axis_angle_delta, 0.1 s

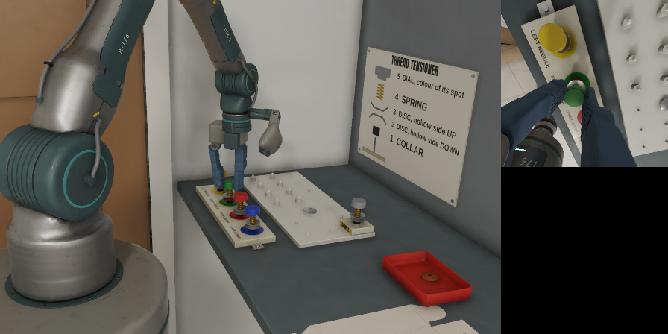R 537 -84 61, 0 -1 -100, 10 -99 1, 28. Base. Camera -549 -507 517, 89 32 -33, 34 -94 2

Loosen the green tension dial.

position: 0.4 0.2 0.0; rotation: 0.04 0.01 1.00 15.5; gripper: 0.0
base: 0.0 0.0 0.0
